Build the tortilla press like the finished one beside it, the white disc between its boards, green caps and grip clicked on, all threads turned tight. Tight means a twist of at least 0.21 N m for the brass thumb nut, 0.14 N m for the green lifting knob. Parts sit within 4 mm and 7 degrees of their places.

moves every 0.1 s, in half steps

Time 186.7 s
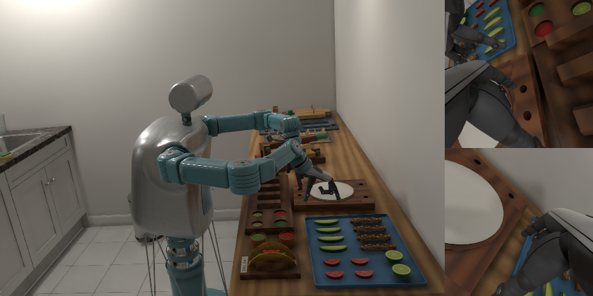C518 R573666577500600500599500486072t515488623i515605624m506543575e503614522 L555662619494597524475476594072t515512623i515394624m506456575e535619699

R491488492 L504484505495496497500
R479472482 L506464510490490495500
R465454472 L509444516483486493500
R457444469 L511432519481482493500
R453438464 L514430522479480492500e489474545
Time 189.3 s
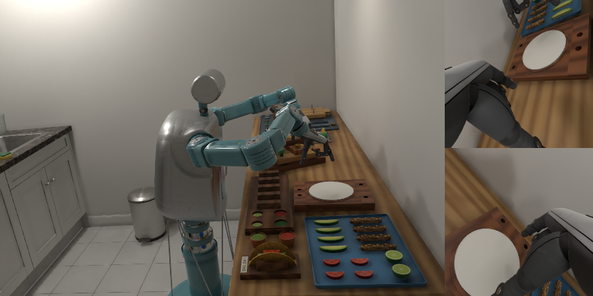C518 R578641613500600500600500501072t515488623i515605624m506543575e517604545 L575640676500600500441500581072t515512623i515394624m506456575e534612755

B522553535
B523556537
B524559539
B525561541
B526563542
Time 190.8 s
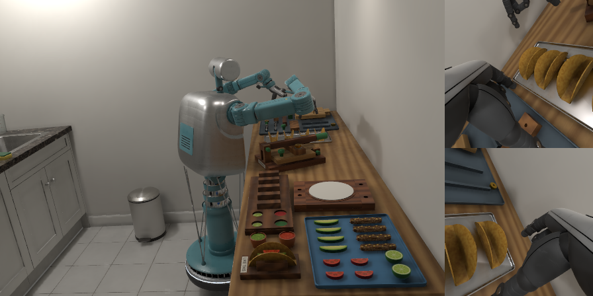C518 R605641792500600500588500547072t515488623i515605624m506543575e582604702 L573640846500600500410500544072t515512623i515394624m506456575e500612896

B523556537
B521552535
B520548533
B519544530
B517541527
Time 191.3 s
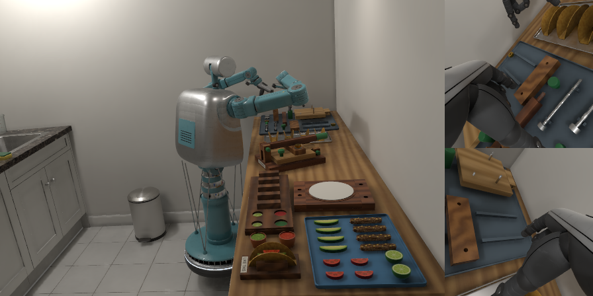C518 R597641839500600500581500558072t515488623i515605624m506543575e586604749 L559640889500600500405500532072t515512623i515394624m506456575e479612930

B515536524
B514531521
B512527518
B509522514
B507516511
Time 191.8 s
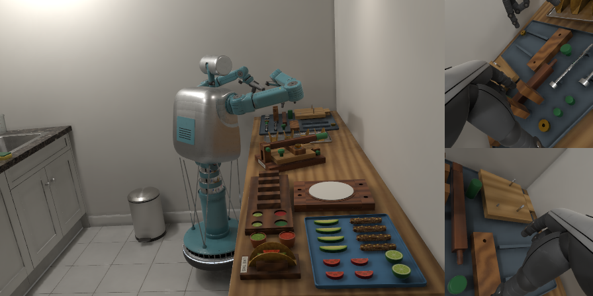C518 R590641866500600500577500564072t515488623i515605624m506543575e586604776 L548640912500600500403500525072t515512623i515394624m506456575e464612949

B505511507
B503506504
hold
hold
hold
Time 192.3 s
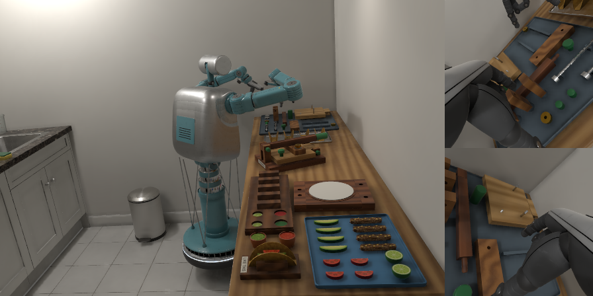C518 R589641869500600500576500565072t515488623i515605624m506543575e586604782 L547640915500600500403500524072t515512623i515394624m506456575e462612952

hold
hold
hold
hold
L513508515503498500500t500492502i500508502
L532518533504496499500t500487502i500514502
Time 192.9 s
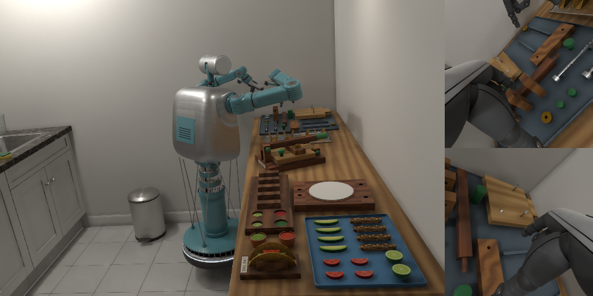C518 R589641869500600500576500565072t515488623i515605624m506543575e586604781 L548641916500600501403499524070t515511623i515396624m506456575e462612952

L549530550507494499500t500484501i500516501
L560536562509494498500t500488500i500512500
L566538570510494496500t500491500i500511500
L566538572511492498500t500489500i500506500
L569540573511492498500t500494500i500505500e546508473
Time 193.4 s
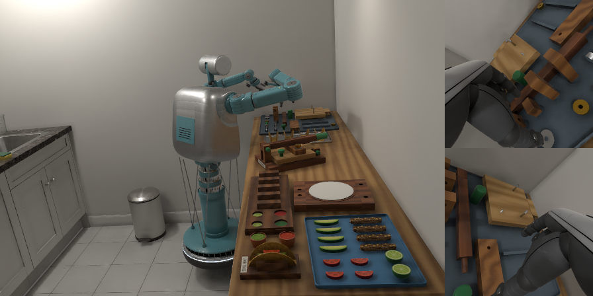C518 R589641869500600500576500565072t515488623i515605624m506543575e586604782 L563650933500600508402499518041t515492625i515417626m506456575e471616948

L569540573512492495500i500505500e549506471
L565540568512492495500t500497500i500504500
L556540560510492496500
L536540538t500501500
L516538515t501494499i501508499m500500498
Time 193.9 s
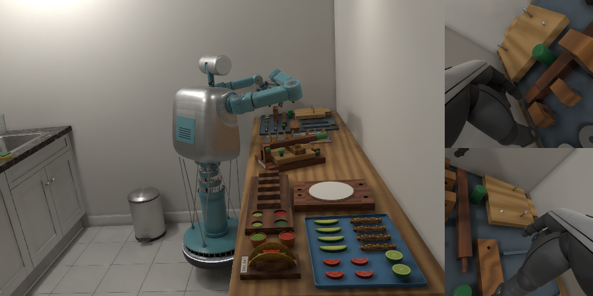C518 R589641869500600500576500565072t515488623i515605624m506543575e586604782 L578660949501599516401500512033t515487625i515421625m506456575e483619940

L504524505t500499500i500501500m500500499
L501508502502500499500t500494500i500505500
Lt500501500i500496500
Li500497500
hold
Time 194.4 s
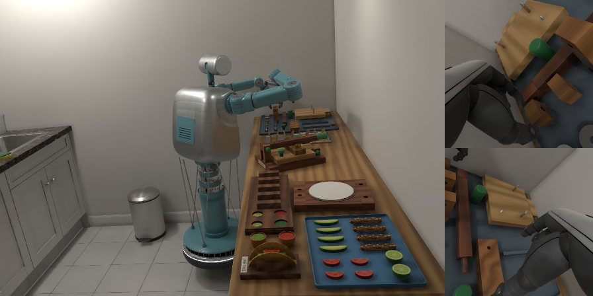C518 R589641869500600500576500565072t515488623i515605624m506543575e586604781 L579664949502599517401500512030t515484624i516423625m506456574e483621939

hold
L502512499
L502528496501502502500
L502536496
L502532499
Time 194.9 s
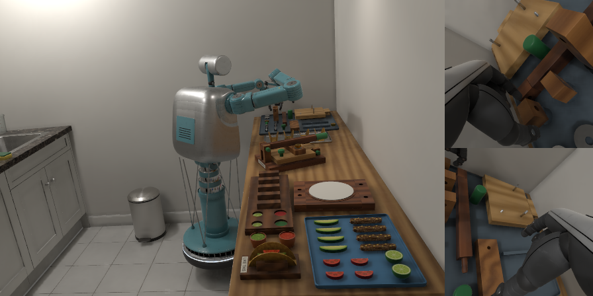C518 R589641869500600500576500565072t515488623i515605624m506543575e586604781 L579668949502598517401500513031t515485624i515421625m506456574e484623939

L502522499
L502510499
L500502500
hold
Lt500499500
Lt500495500i500505500
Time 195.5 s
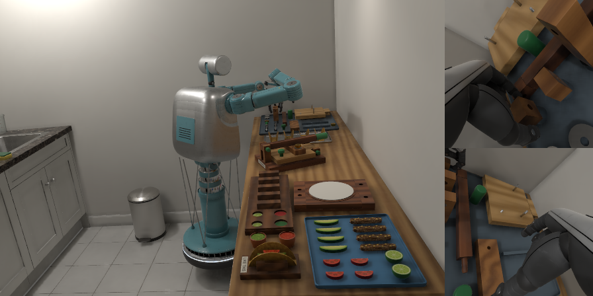C518 R589641869500600500576500565072t515488623i515605624m506543575e586604781 L579671949502598518401500513031t515485624i515422625m506456574e484625938

hold
Lt500495500
Lt500496500i500504500
Lt500496500i500504500
Li500504500
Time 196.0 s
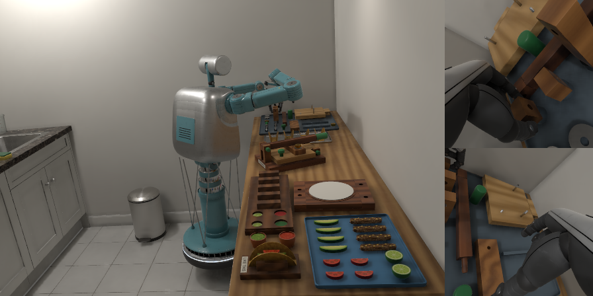C518 R589641869500600500576500565072t515488623i515605624m506543575e586604782 L579671949502598518401500513021t515478624i516428625m506456574e484625938

Lt500496500i500504500
Lt500496500i500504500
Lt500499500i499500500
Lt500495499i500506499
Lt501488497i501513497m500500497
Lt501483496i502519495
